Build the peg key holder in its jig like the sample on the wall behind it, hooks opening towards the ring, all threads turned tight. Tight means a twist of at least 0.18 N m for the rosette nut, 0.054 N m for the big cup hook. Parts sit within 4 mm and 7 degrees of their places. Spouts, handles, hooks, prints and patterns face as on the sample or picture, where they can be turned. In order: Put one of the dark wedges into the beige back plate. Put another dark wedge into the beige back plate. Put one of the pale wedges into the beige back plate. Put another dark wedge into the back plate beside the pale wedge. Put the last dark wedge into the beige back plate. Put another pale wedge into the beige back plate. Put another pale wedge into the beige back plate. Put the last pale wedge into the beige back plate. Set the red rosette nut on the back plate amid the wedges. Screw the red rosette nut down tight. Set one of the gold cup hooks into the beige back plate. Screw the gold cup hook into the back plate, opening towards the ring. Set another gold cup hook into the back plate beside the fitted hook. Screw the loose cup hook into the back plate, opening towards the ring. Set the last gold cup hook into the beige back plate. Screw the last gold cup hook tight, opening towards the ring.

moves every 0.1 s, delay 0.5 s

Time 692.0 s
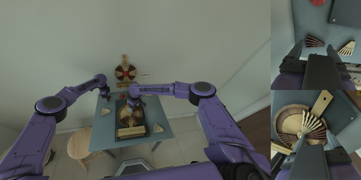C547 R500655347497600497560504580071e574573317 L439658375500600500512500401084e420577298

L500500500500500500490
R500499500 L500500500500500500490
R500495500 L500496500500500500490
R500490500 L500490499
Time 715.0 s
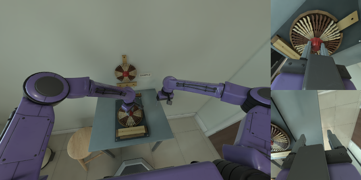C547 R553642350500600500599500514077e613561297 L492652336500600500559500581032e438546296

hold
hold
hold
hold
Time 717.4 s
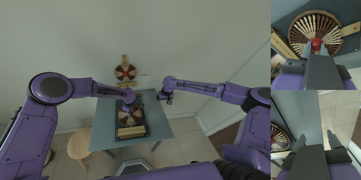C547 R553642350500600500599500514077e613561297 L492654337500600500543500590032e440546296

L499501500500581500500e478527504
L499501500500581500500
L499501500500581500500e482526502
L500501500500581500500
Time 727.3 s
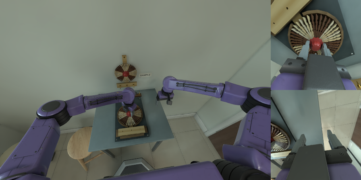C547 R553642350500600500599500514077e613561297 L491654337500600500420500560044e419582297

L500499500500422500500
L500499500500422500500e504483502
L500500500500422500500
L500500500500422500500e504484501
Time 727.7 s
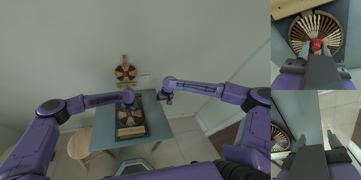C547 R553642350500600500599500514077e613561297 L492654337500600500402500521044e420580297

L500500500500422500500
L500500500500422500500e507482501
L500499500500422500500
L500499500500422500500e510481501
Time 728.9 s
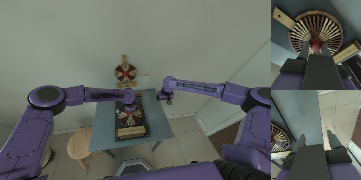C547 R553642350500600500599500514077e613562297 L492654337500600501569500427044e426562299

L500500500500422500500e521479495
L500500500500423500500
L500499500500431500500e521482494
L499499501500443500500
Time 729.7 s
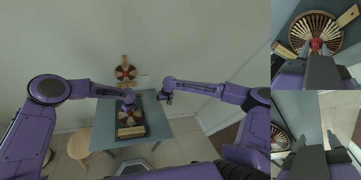C547 R553642350500600500599500514077e613562297 L492654336500600500562500578044e438548297

L500500500500500500490
L500500500500500500490
L500500500500500500490
hold
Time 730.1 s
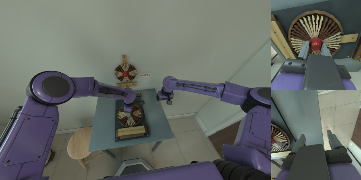C547 R553642350500600500599500514077e613561297 L491654337500600500516500599042e443544296

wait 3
L500500500500514500500
L500500500500530500500e488509504
L500500500500550500500
L500501500500564500500e477519506
L500501500500572500500
L500501500500576500500e476524506
L500501500500577500500
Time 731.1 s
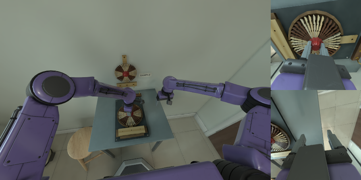C547 R553642350500600500599500514077e613561297 L491654337500600500517500599032e443544296

L500501500500578500500e478525504
L500501500500578500500
L500501500500578500500e482524502
L500501500500578500500
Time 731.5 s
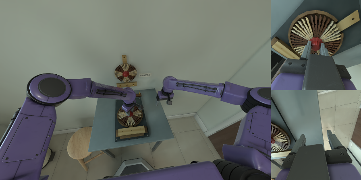C547 R553642350500600500599500514077e613561297 L492654337500600500570500571032e437549297

L500501500500578500500e485524501
L500501500500578500500
L500501500500578500500e488524500
L500501499500578500500
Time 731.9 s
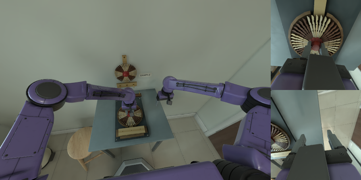C547 R553642350500600500599500514077e613561297 L492654337500600500600500494032e430556298

L500501499500578500500e490523499
L500501499500578500500
Re500499500 L500501500500578500500e493521499
L500501500500578500500
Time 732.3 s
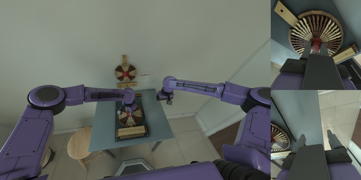C547 R553642350500600500599500514077e613562297 L492654337500600500561500421032e425563299

L500501500500578500500e495520498
L500501500500578500500
L500501500500578500500e497520498
L500501500500578500500
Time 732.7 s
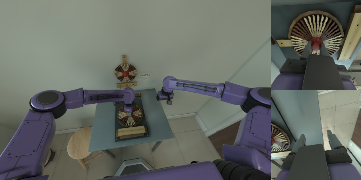C547 R553642350500600500599500514077e613561297 L492654337500600500481500402032e422570299

L500501500500577500500e496517497
L500501500500569500500
L500501500500557500500e499515498
L500501499500538500500
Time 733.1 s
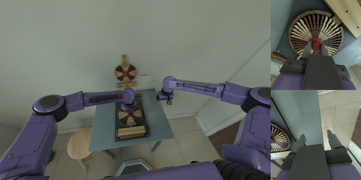C547 R553642350500600500599500514077e613561297 L492654337500600500414500450032e421576298

L500501499500520500512
hold
hold
L500500500
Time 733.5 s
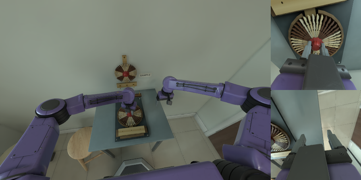C547 R553642350500600500599500514077e613561297 L492654337500600500405500530032e420581297

L500499500500498500500
L500499500500486500500
L500499500500471500500
L500500500500452500500e502490502
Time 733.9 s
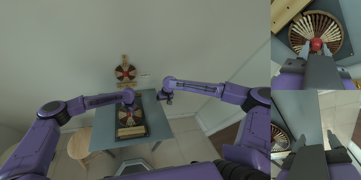C547 R553642350500600500599500514077e613561297 L491654337500600500419500559044e419583297

L500500500500437500500
L500500500500428500500e502488502
L500500500500424500500
L500500500500422500500e503485502
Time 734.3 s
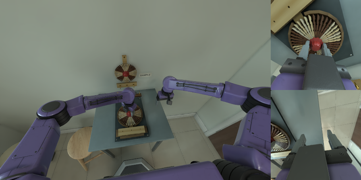C547 R553642350500600500599500514077e613561297 L492654337500600500416500554044e419583297

L500499500500422500500
L500499500500422500500e505482502
L500499500500422500500
L500500500500422500500e505484501
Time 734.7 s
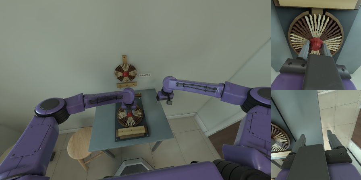C547 R553642350500600500599500514077e613561297 L492654337500600500400500490044e420579298

L500500500500422500500
L500500500500422500500
L499500500500422500500e510480501
L499500500500422500500
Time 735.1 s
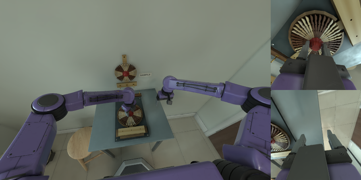C547 R553642350500600500599500514077e613561297 L492654337500600500442500419044e421573298

L500500499500422500500e511481500
L500499500500422500500
L500499500500422499500e513480499
L499499500500422499500
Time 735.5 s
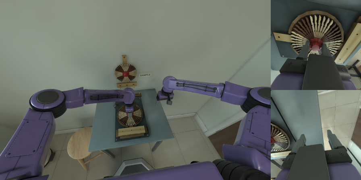C547 R553642350500600500599500514077e613561297 L492654337500600500523500403044e424567299

L500500500500422500500e515479497
L500500500500422500500
L500500500500422500500e518479496
L499499500500422500500
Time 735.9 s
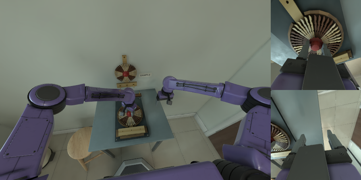C547 R553642350500600500599500514077e613561297 L492654337500600500588501453044e427561299

L499499500500423500500e521480495
L500499500500431500500
L500500500500443500500
L500500500500462500500
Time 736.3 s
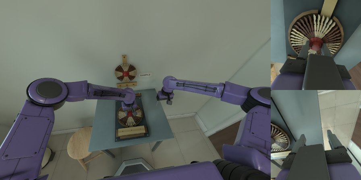C547 R553642350500600500599500514077e613561297 L492654337500600500593500536044e432554298

L500500501500480500460
L500500500500492500460
L500499500501498500460
L500500500501500500490
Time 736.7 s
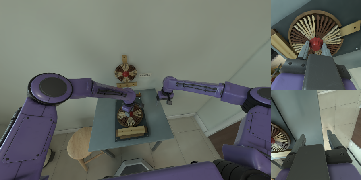C547 R553642350500600500599500514077e613561297 L492654337500600500538500592044e439547297

L500500500500500500490
L500500500500500500490
hold
hold
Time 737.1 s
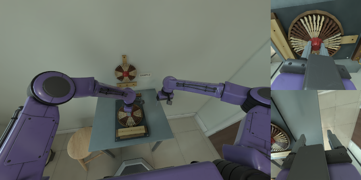C547 R553642350500600500599500514077e613561297 L492654337500600500514500599032e443545296

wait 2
L500500500500514500500e491505502
L500500500500530500500
L500500500500550500500
L499500500500564500500e477518505
L500500500500572499500
L500500500500576499500e475523505
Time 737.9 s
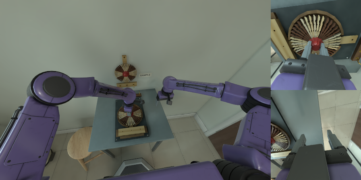C547 R553642350500600500599500514077e613561297 L492654337500600500514500599031e443545296

L500500500500577500500
L500500500500578500500e479525504
L500500500500578500500
L500500500500578500500e482524502
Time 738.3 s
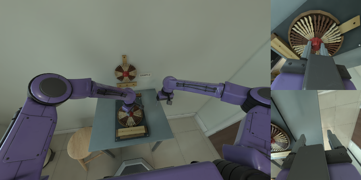C547 R553642350500600500599500514077e613561297 L492654337499600500563500578031e438548297

L499500500500578500500
L499500500500578500500e486524501
L500500500500578500500
L500500500500578500500e489523500
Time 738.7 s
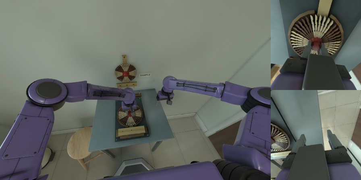C547 R553642350500600500599500514077e613561297 L492654337500600500600500505031e431555298

L500500500500578500500
L500500500500578500500e491521499
L500500499500578500500
L500500499500578500500e493520498
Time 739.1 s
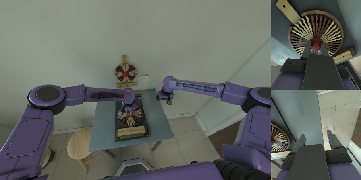C547 R553642350500600500599500514077e613561297 L492654337500600500569500428031e426562299

L500500499500578500500
L500500499500578500500e495521498
L500500500500578500500
L500500500500578500500e494518497
